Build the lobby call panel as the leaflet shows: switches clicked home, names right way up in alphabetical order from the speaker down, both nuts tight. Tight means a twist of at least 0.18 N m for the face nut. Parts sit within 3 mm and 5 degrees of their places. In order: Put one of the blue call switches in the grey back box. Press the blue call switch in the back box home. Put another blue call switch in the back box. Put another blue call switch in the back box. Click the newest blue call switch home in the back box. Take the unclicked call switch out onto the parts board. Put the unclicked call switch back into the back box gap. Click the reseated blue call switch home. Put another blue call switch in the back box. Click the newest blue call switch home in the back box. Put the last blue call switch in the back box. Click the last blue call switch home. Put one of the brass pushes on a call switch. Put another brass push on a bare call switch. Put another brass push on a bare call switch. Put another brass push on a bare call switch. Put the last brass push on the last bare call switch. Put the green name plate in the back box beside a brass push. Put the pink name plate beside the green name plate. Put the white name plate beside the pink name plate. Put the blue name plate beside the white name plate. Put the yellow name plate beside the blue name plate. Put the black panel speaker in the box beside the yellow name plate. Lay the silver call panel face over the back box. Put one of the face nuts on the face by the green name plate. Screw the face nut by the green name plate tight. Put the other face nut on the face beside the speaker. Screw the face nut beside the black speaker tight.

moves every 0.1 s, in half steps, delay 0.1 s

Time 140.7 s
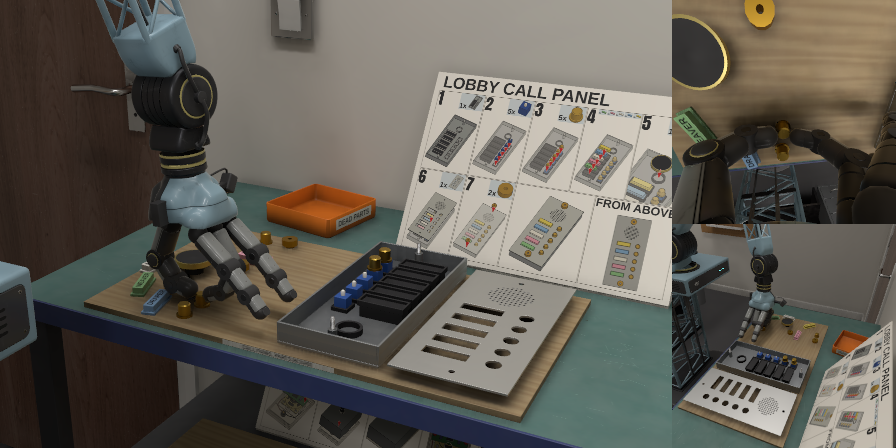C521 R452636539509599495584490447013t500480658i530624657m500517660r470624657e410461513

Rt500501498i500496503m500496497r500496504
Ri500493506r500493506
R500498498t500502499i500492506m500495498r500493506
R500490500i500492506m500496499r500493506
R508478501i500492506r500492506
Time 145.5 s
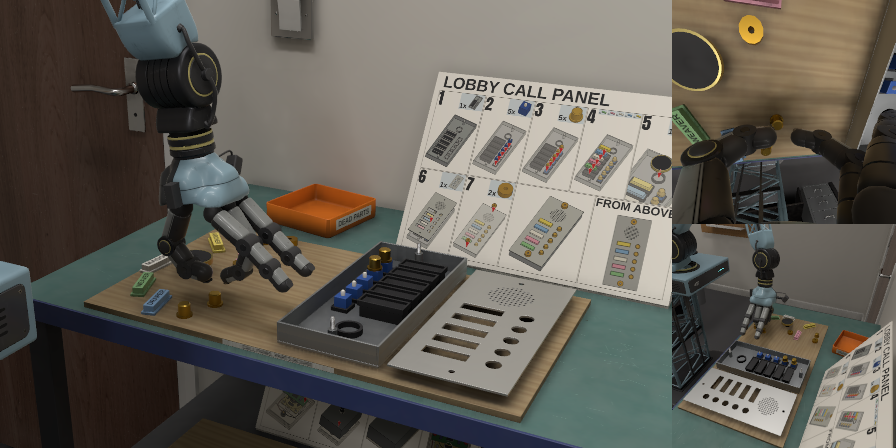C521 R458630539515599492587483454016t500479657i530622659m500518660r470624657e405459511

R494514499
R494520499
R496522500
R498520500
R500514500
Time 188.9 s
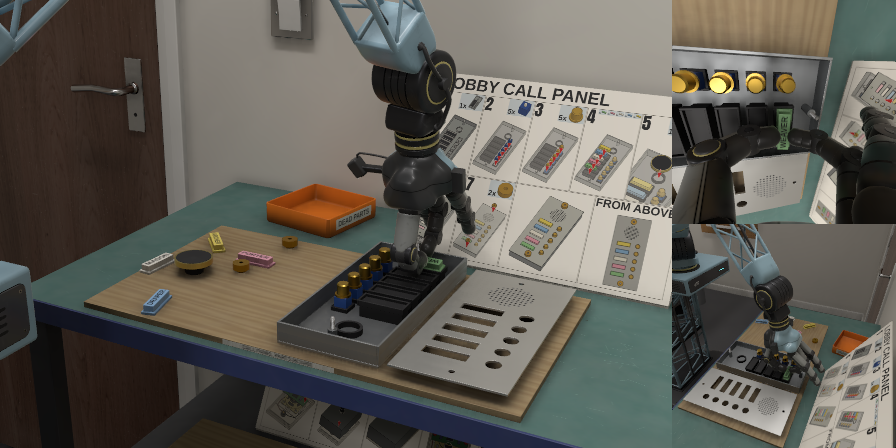C521 R530630557509598518545480587007t500483658i530605671m500514660r470606671e468479485

R500504502489500505500
R500504502489500505500
R502502502492500503500
hold
R500502500498500500500
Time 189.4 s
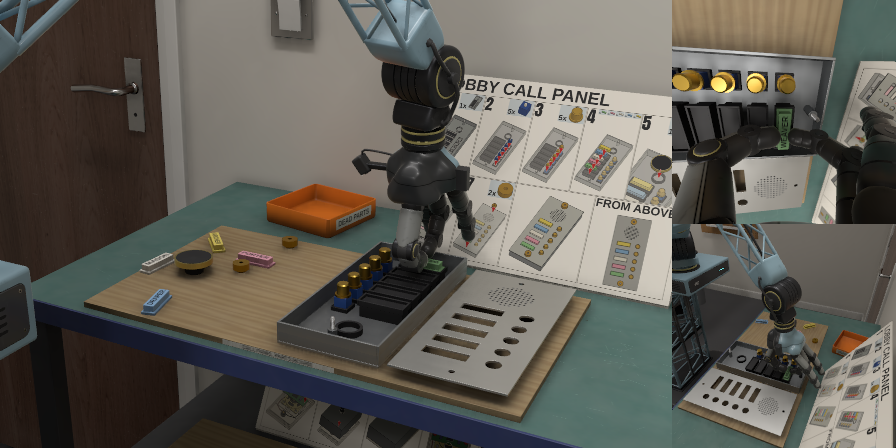C521 R530630557505599510546489588007t500484658i530605671m500515660r470606671e469482488

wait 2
Rt500501499m500498499
Rt500500499m500499500
Rt500499500m500501500
R500502500
Rt500498500m500502500
Rt500498500m500502500
Rt500494500i500501499m500506500r500501499
R500500500t500491500i500510493m500508500r500510494
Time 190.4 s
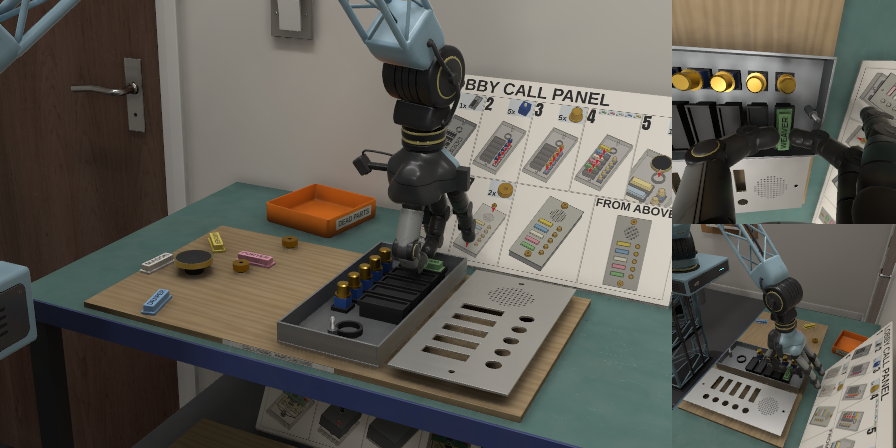C521 R530630557505599509546490588011t500482658i530605671m500516660r470606671e469482489

Rt500489501i500514490m500511500r500514490
Rt500488502i500514490m500511500r500514490
Rt500488501i500510492m500512500r500506495
Rt500487505i500507495m500512506r500505496
Rt500489507m500511509r500505496
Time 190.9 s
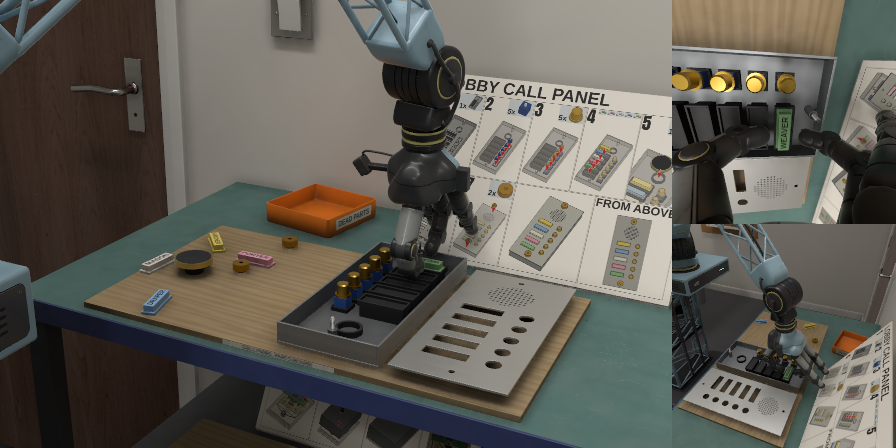C521 R530630557505599509546490588038t500469659i530620661m500530660r470619662e469482489

Ri500503498m500507508r500505496
Rt500494505r500504496
Rt500493504r500503497
Rt500491503
Rt500493500
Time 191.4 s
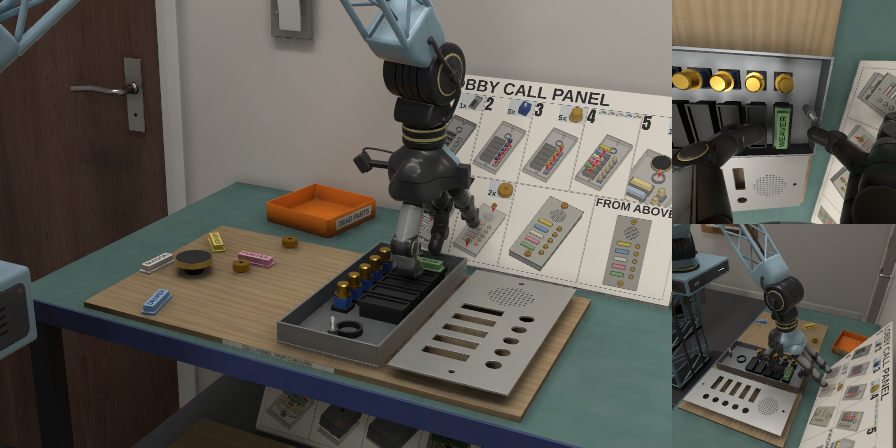C521 R530630557505600509546490588054t500463664i530625657m500541669r470623658e468482489

Rt500494499
Rt500496498
R498504496
R498496498
R492482501500506500500
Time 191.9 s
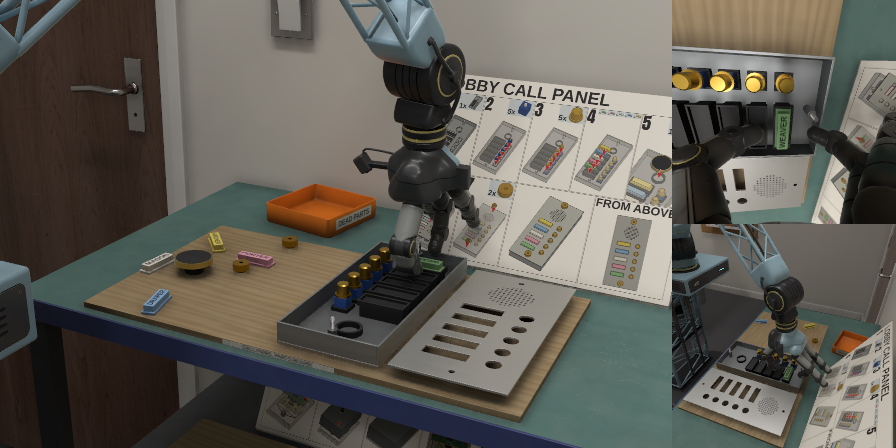C521 R530630557505600509546490588056t500461662i530625657m500541669r470624657e468482489

R480468504500514500500t500497502
R459460511500528500500t500499503
R436460518498546502500t500500503
R416470526496560502500t500501503
R407484529496566502500t500500502e425468547
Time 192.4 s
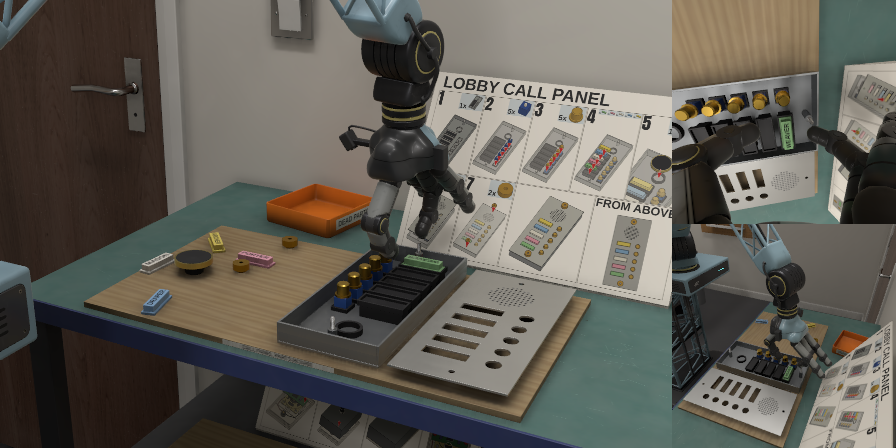C521 R521622559506600507564491576060t500457665i530625657m500541669r470624657e459475492

R403494530496570504500
R401496528498572504500
R397500530498574504500
R395502530498574504500
R401510530498572504500
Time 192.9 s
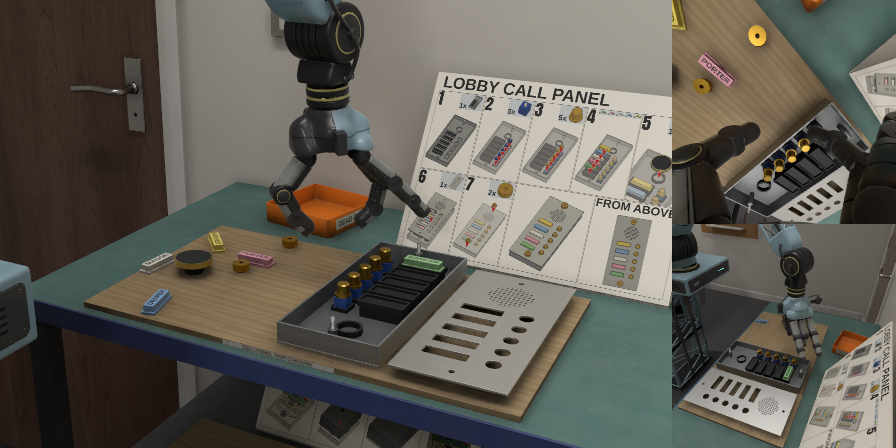C521 R495620568505600502598494519060t500457667i530625657m500541669r470624657e438468505

R410520527498566504500
R420532523498558504500
R440540519500544504500
R457538513500530502500
R476528505500518502500
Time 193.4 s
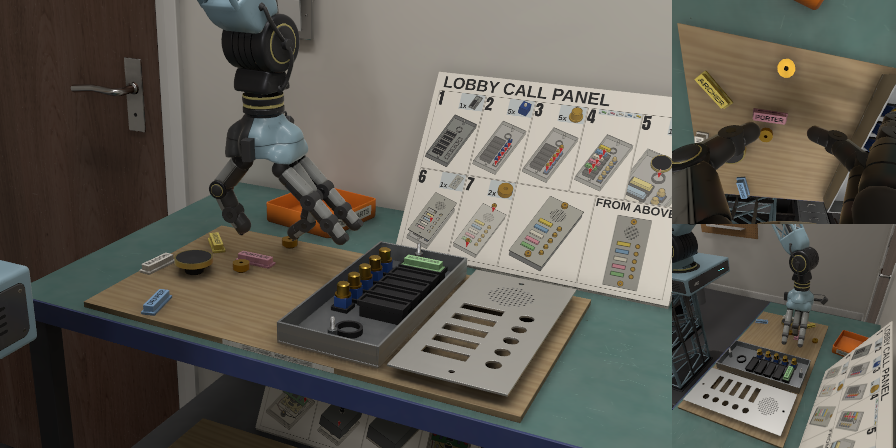C521 R472626575502600499592498462060t500457667i530625657m500541669r470624657e423468517

R488516501
R496506500502502500500
hold
hold
hold
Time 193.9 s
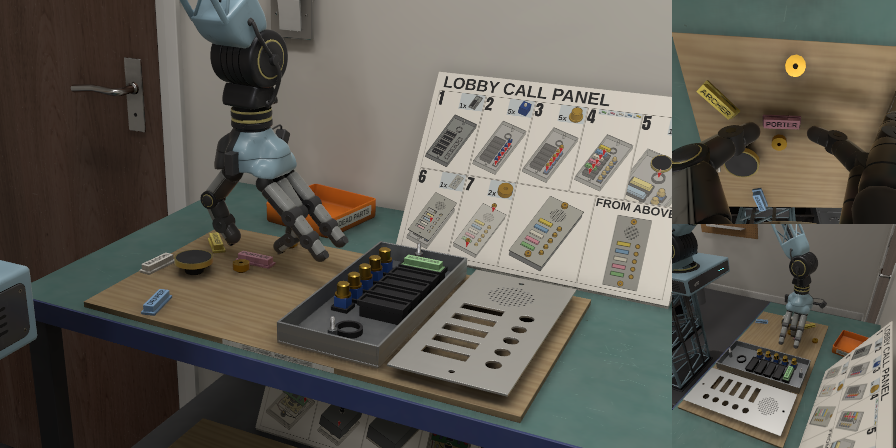C521 R469630576502600499589498454060t500457667i530625657m500541669r470624657e422470520

R500504500
R498508500
R496514500
R496518500
R498520498
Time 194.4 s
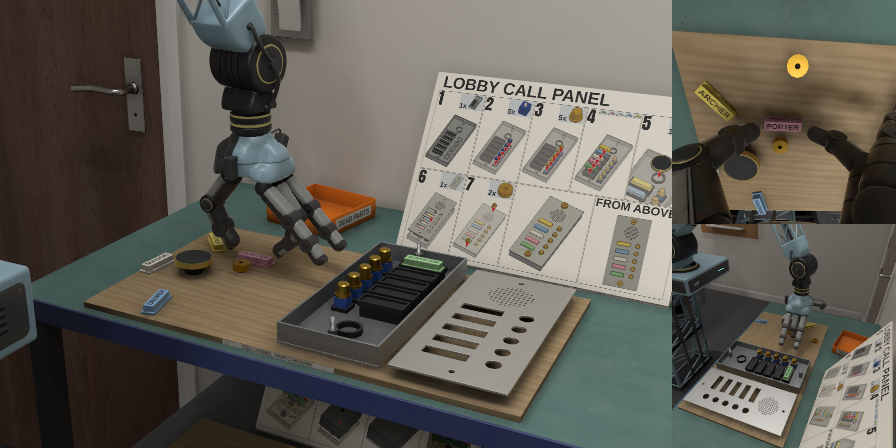C521 R468633576502600500589498454060t500457667i530625657m500541669r470624657e423471521

R500518500
R500512500
R500508500
hold
hold
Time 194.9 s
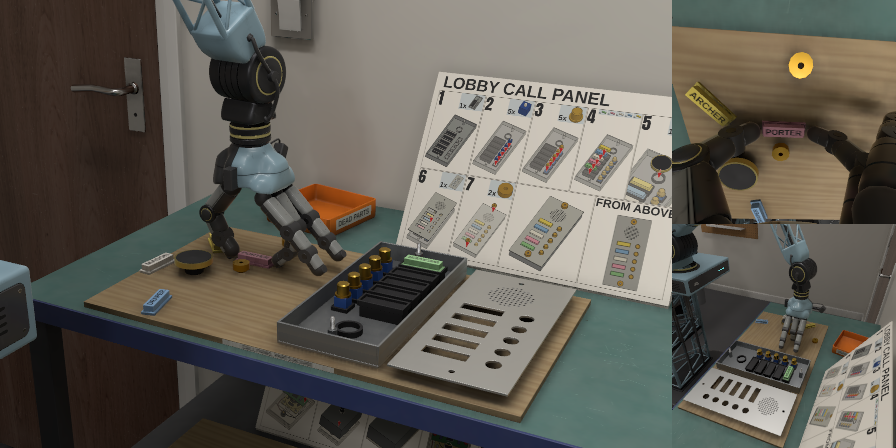C521 R468636576502600500589499454060t500457666i530625657m500541669r470624657e424473523

R500506500t500504495m500496495
R500508500t500506492m500495492
Rm500495493
Rm500497495
Rt500500503m500498501
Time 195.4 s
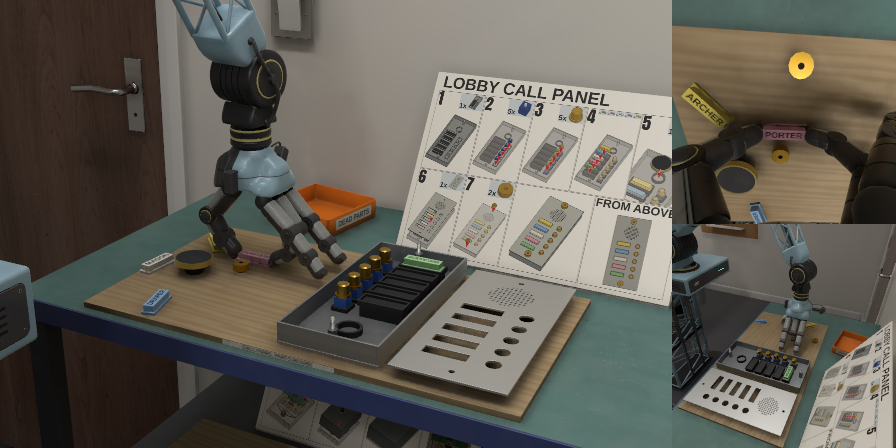C521 R468637577501600500589499454051t500462660i530625657m500536662r470624657e424474524

Rt500499507i500497503m500495501r500495504
R500498498500496500500t500500506i500492507m500493500r500493506
R500496498500488500500t500502503i500491508m500493497r500493506
R502498498498476500500t500505498i500491507m500494496r500492506
R502498498498464500500t500506496i500491507r500492506
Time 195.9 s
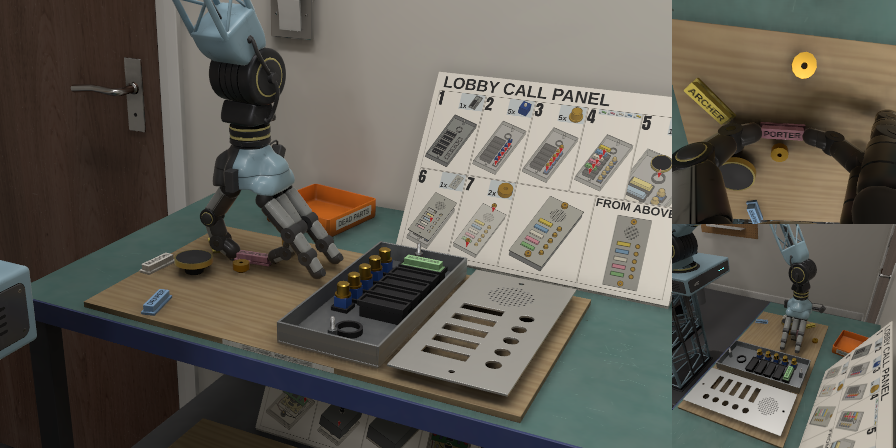C521 R468637576502600500592498460050t500460665i530618663m500533662r470618662e424473523

R504500498500458500500i500492505m500496497r500492506
R502500498502458500500i500492505m500495498r500492505e526498483
R502502498500468500500t500504496i500497502r500492505
R502504500500480500500i500496502
R500504502500490500500r500494503
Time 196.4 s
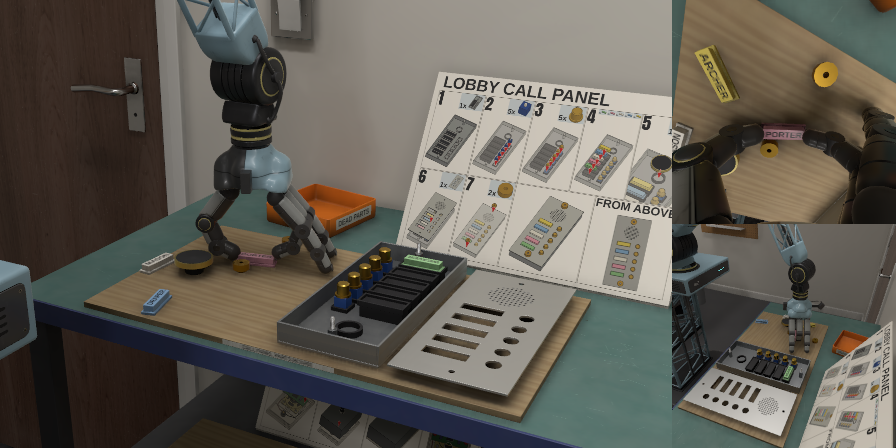C521 R469636576502600500600498493047t500463661i530608670m500533660r470606671e429473520

Rt500503498i500499500r500496502
Ri500498501
Ri500497501
Rt500503499m500497500
R500500502t500501500i500501500m500499500
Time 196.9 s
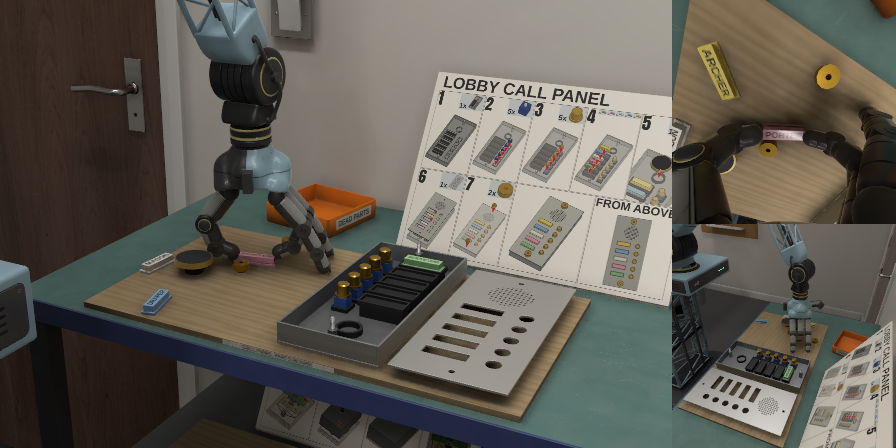C521 R469637576502600500600498496048t500462660i530604672m500533660r470602673e429473520

R500496502t500500501i500503499m500501500
R500490500
R500484500t500499501m500502501
R500480500t500497505i500506496m500504506r500508496
R500480500t500497506i500513491m500506509r500515491
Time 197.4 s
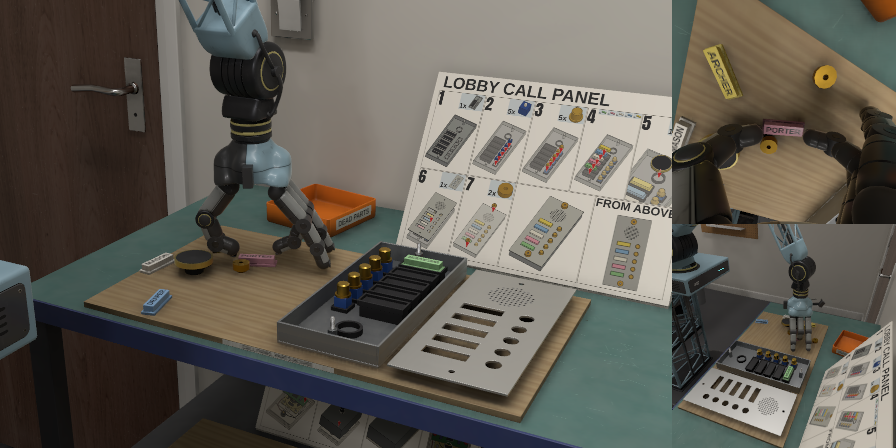C521 R469634576502600500600498496050t500461661i530605672m500534660r470602673e429472519

R500488498t500497505i500514490r500516489
Ri500513490r500512491
R500500500t500498502i500509493r500509492
Rt500499500r500507494
Rt500503496i500503497m500498497
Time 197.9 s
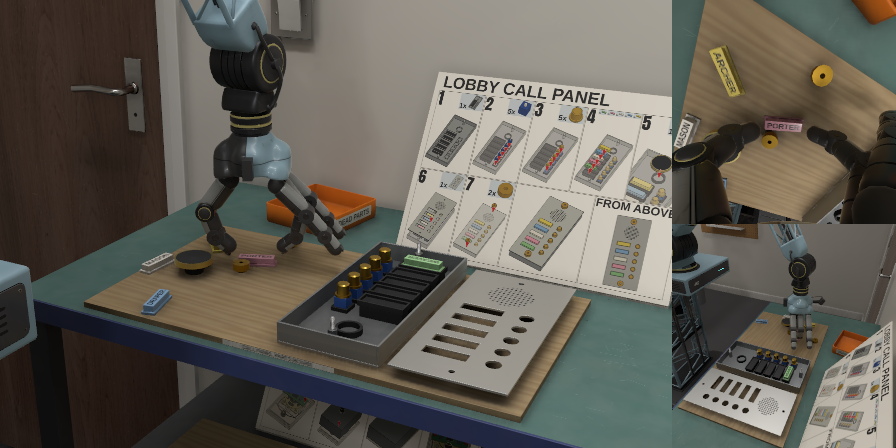C521 R469632576502600500600498496060t500457668i530623659m500540669r470621660e428470517

R500496500500502500500t500509490m500495492
R500490500500508500500t500512490m500492492
R500486500500526498500t500510493m500490494
R500486500500548496500m500490498
R500490500497570494500m500490499
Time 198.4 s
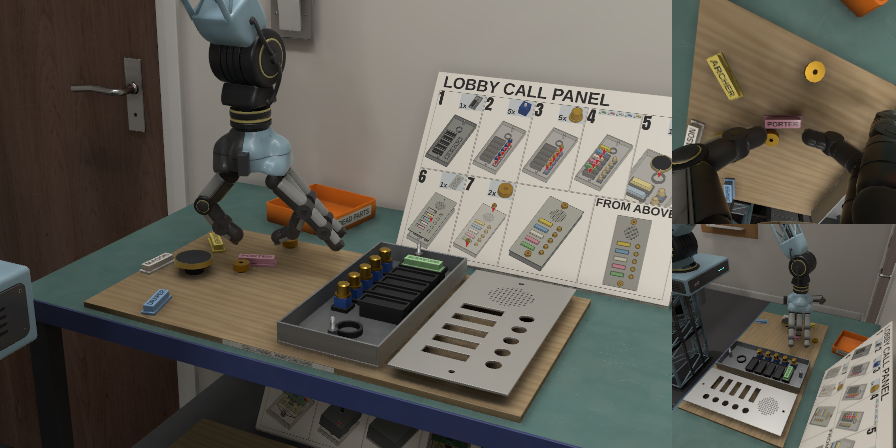C521 R469630576503600500598497481039t500468658i530620661m500531660r470624657e426469517

R500494500497584492500t500502501m500489500
R500498502495592493500t500503501m500495500e446512539
R500498502493592493500t500504501m500495500
R502500502491592495500t500506500
R502502502491592495500
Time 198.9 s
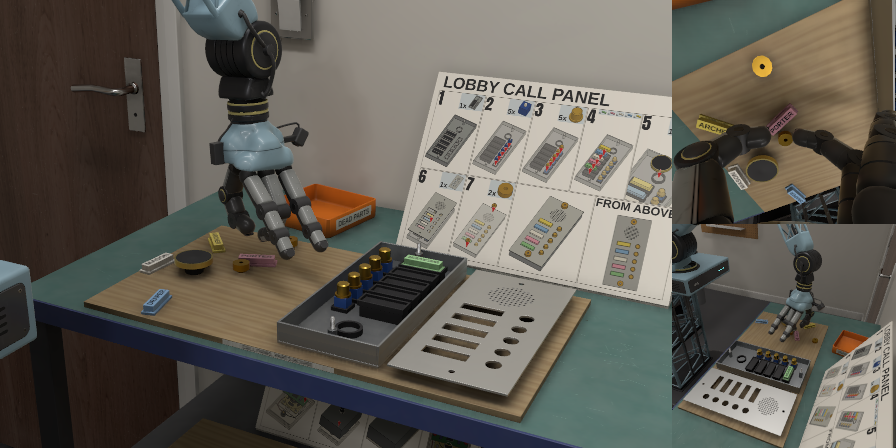C521 R469628575505600491553490416024t500472658i530620662m500520660r470624657e413471526

R502506502494580497500t500504500
R502508500494560499500t500504500
R502508498496538500500t500499500m500499500
R502508500498518500500t500501499i500503498m500496498r500496503
Rt500502500i500505495m500500501r500501500
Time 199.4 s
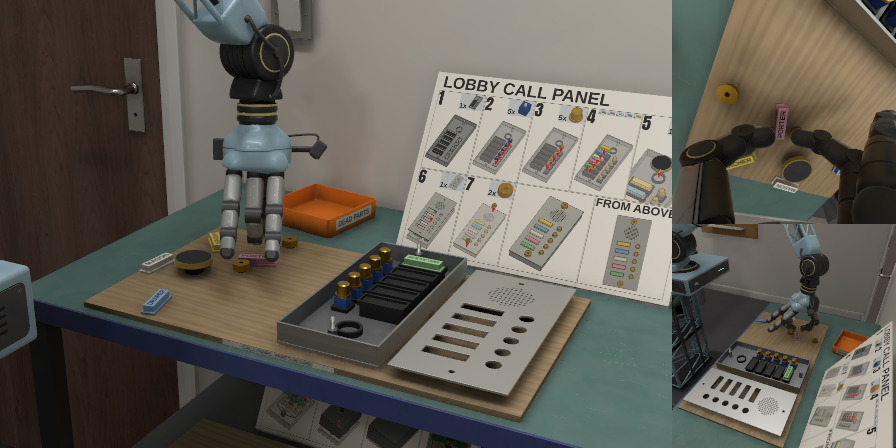C521 R469630576499599485497485401018t500477658i530620662m500518660r470624657e406478535

R500502500t500502499i500504496m500498499r500500501
R500500500500500500500t500502500i500504497m500502501r500503498
hold
hold
R502504498500502500500
R502510498500504500500
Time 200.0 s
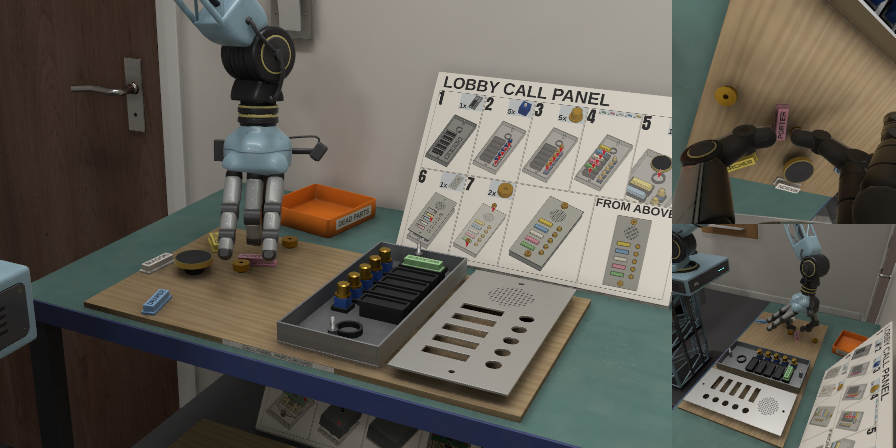C521 R469630576499599484496484401016t500479658i530625657m500518660r470625657e406479536

R504516500500506500500
R504520500500506500500
R504520498500504500500
R502520498
R500514500
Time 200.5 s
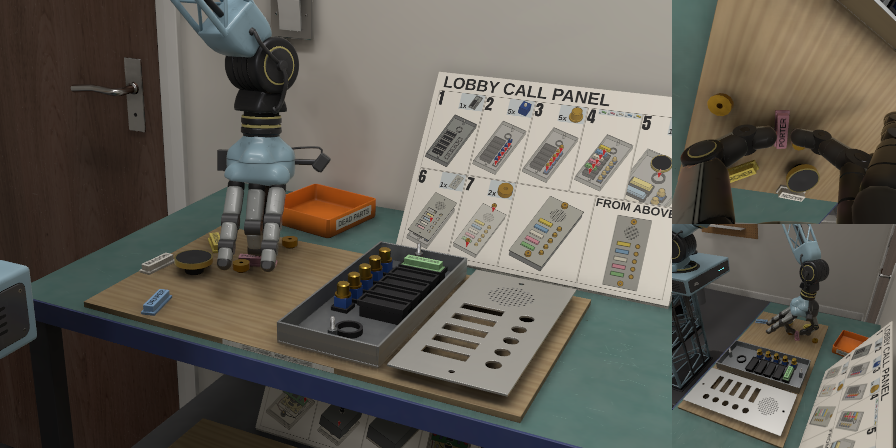C521 R470635575498599484491484402016t500479658i530625657m500518660r470625657e408481538

R498508500
R500504500
R500502500
hold
hold
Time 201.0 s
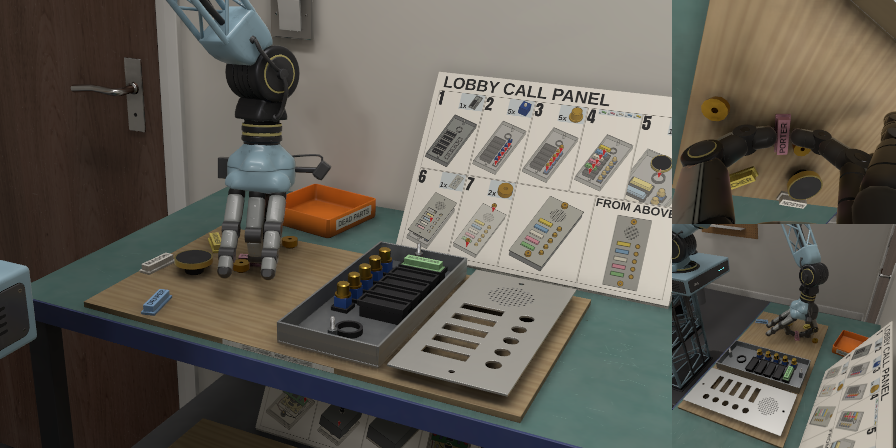C521 R470637575498599484491484402016t500479658i530625657m500518660r470625657e408483539

Rt500502500m500499500
Rt500505500m500495500
hold
Rt500504500m500495500
Rt500499500m500499500
Rt500500499i500497503m500497498r500498501
R500500500t500501499i500493506m500496498r500495505
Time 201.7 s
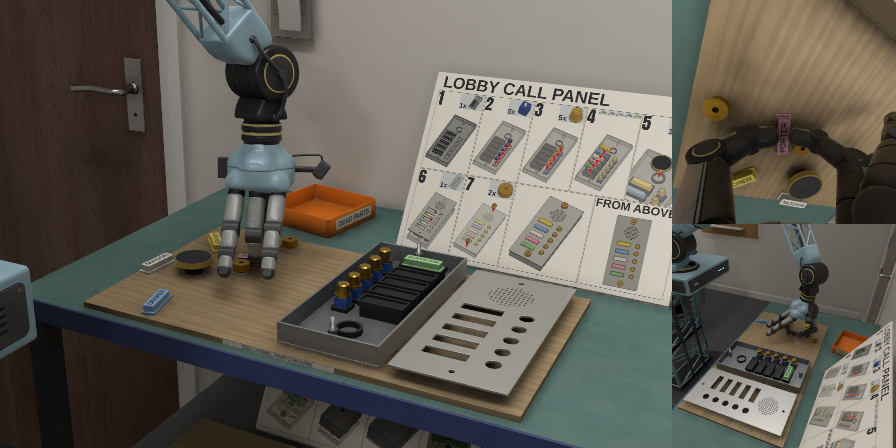C521 R470637575498599484491484402009t500482658i530625657m500515660r470625657e408483539

R500494500t500502499i500493506r500493506
R502486500500498500500i500492506r500492506
R509472495500488500500t500503499i500492506r500492506e504482481
R519460492498472500500i500492506r500493505e509474473
R534448484498450500500i500492505m500497499r500492505
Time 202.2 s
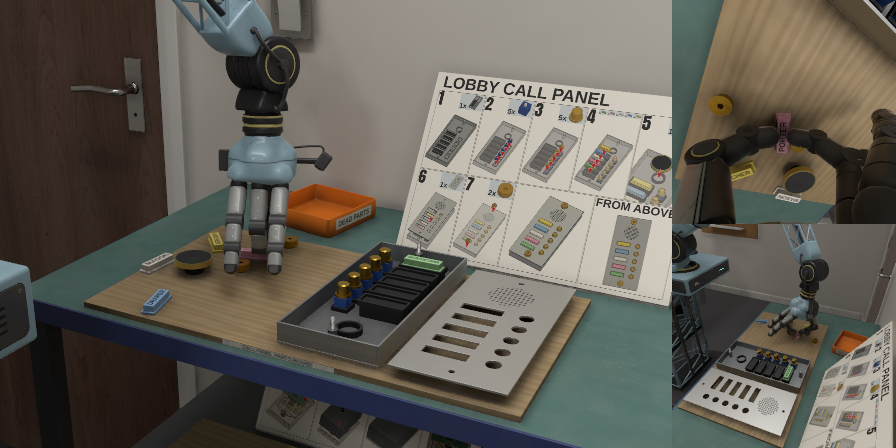C521 R471633575499599484498484401008t500482658i530614665m500513660r470614665e408481537

R548444478496430500500
R558450475496416500500r500495503
R561462475496410500500i500497502m500496498r500497502
R563476472496408498500
R563488470496408496500
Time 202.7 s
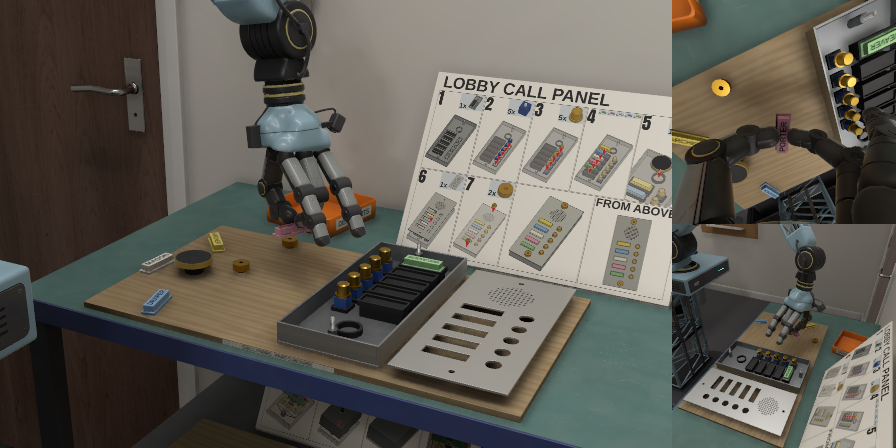C521 R486620568511598485565482426007t500483658i530607670m500514660r470606670e414472525

R561496471496410496500
R559500473496412496500
R556500475498418496500
R552500476500424496500e556486443
R548498476500430496500
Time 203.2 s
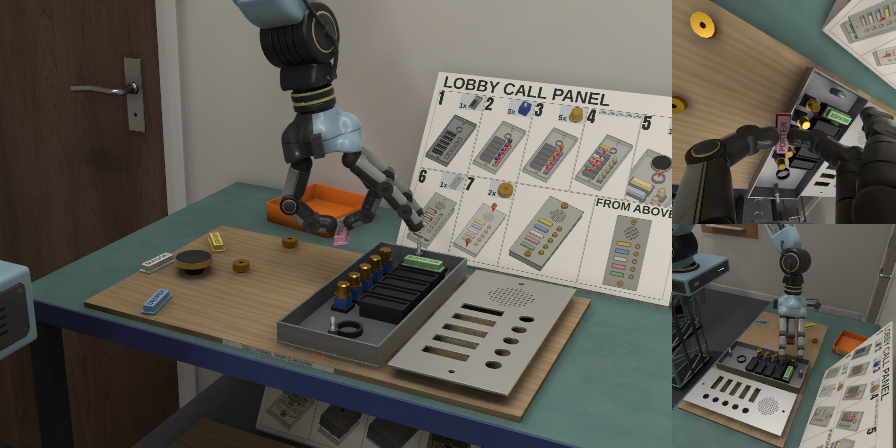C521 R502620561522597495597478499007t500483658i530605671m500514660r470606671e426467514

R544500477500438498500
R538502481502444498500
R538502483502446498500
R538506481502448498500e549502454
R538512483502448498500e548508460
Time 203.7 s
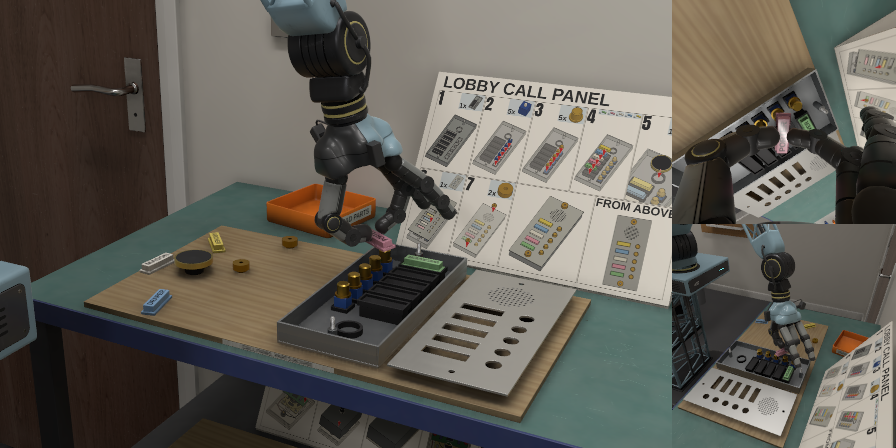C521 R513620556524597509582475552007t500483658i530605671m500514660r470606671e440465499

R536516484502448498500e550512460
R538522481502448498500e556518459
R536530482502450498500e562524461
R527528489502464500500e551522468
R513520494502480500500
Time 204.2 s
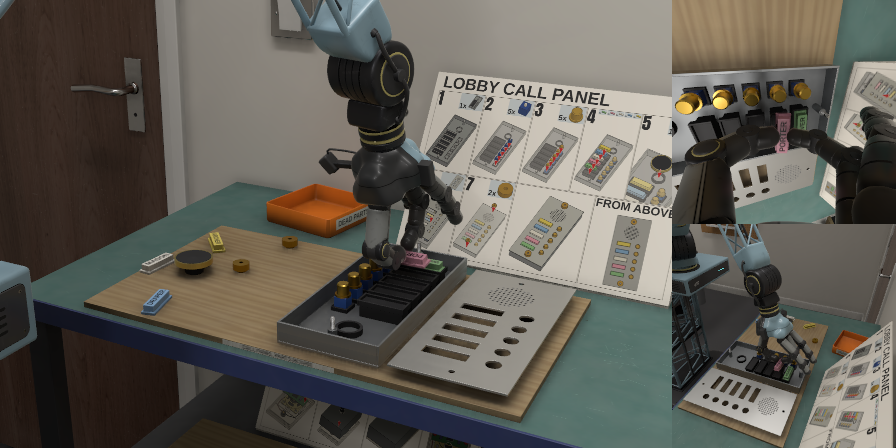C521 R523626551519596519548474584007t500483658i530605671m500514660r470606671e454469488

R504508498
R500504498
hold
hold
hold
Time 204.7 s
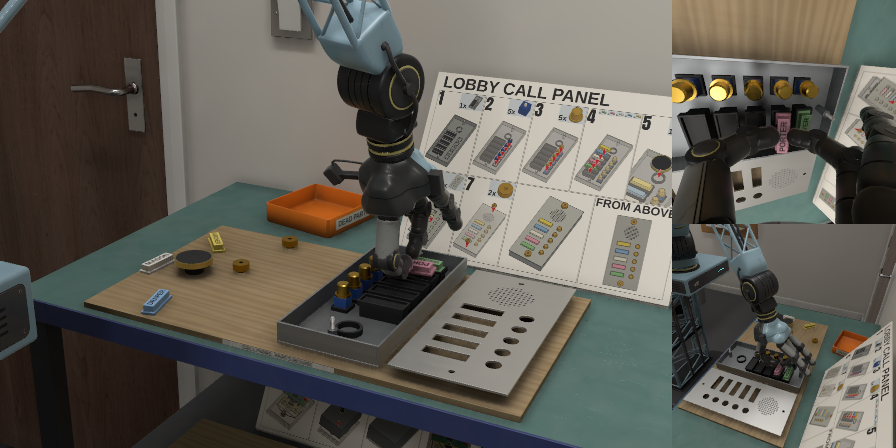C521 R524628551518596521543473586007t500483658i530605671m500514660r470606671e458471486

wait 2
R502500500494500503500
R502502500491500505500
R504504502493500505500
R506504499494500503500
R504504498
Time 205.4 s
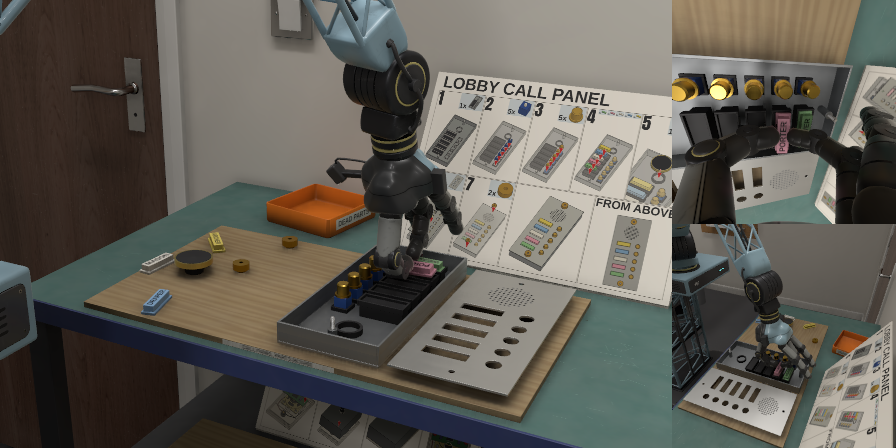C521 R524628550515597517544478587007t500483658i530605671m500514660r470606671e459473488

R502504500
R500502500
hold
R496502502
hold
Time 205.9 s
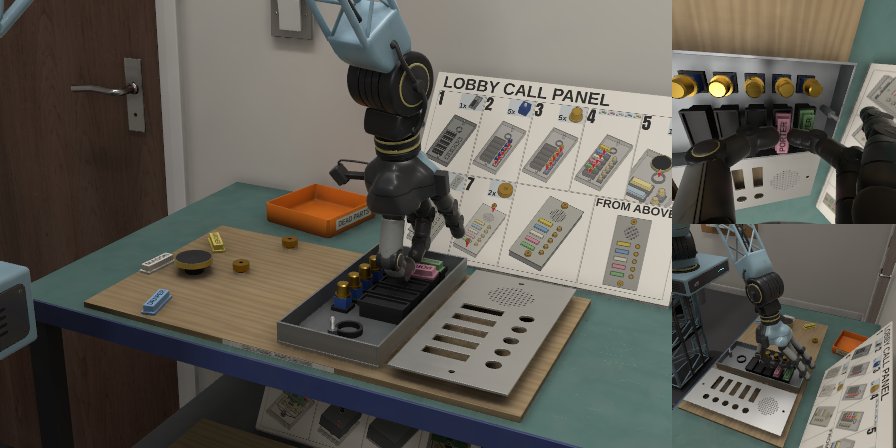C521 R525629550515598516544479587007t500483658i530605671m500513660r470606671e459473489

R498504500503500506500
R502504500505500511500
R504502498
R502502498498500504500
R500502500493500505500
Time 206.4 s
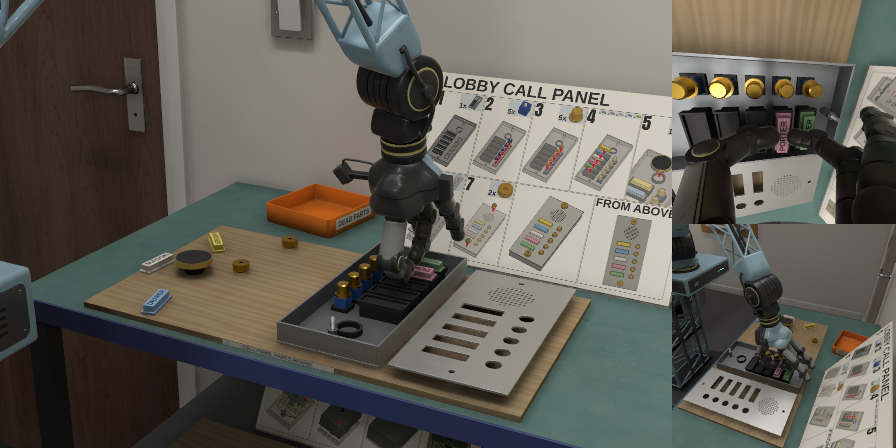C521 R525630550510598518545480587008t500483658i530605671m500514660r470606671e462475485

R502504502489500505500
R502504502489500505500
R500502502493500505500
R500502500496500502500
hold
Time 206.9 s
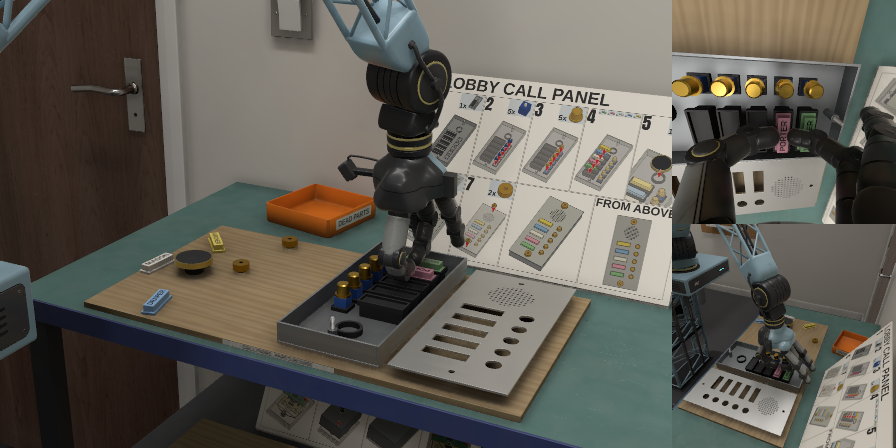C521 R525630550506599510546488588008t500483658i530605671m500514660r470606671e463477489

hold
Rt500501499m500498499
Rt500500499m500499500
Rt500499500m500501500
R500502500
Rt500498500m500502500
Rm500502500
Rt500494500i500501499m500506500r500501499
Rt500492500i500510493m500509500r500510494
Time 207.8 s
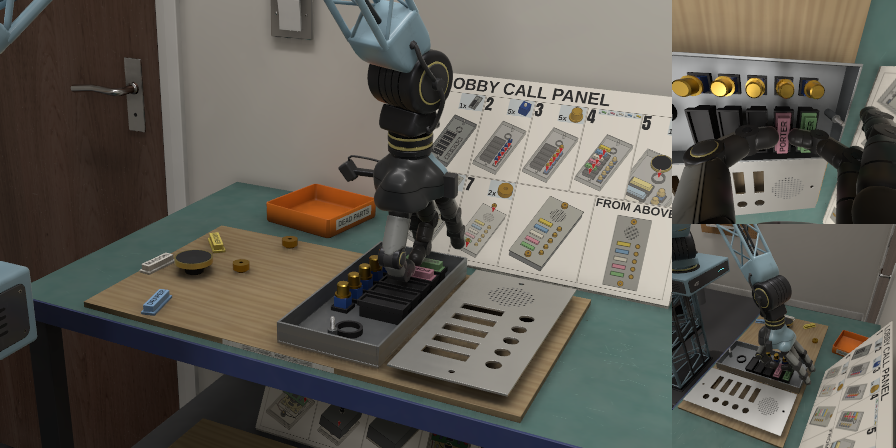C521 R525630550505599509546489588011t500481657i530605671m500515660r470606671e463477490

Rt500489500i500514490m500511500r500514490
Rt500488502i500514490m500514501r500514490
Rt500488502i500510493m500517501
Rt500487507i500507495m500521507r500509492
Rt500491508i500504497m500522511r500505496
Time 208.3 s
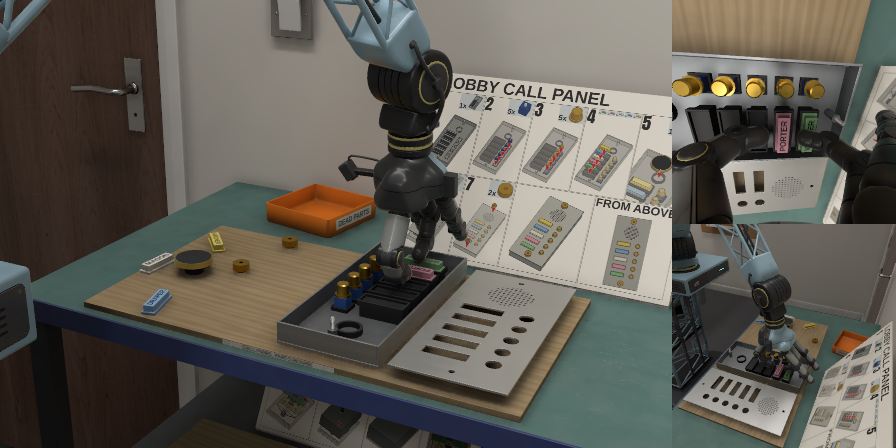C521 R525630550505599510546489588038t500468658i530620661m500529659r470618663e463477489

Rt500493506m500520512r500505496
Ri500501499m500518511
Rt500496503m500515509
Rt500497501r500502498
Rt500497499
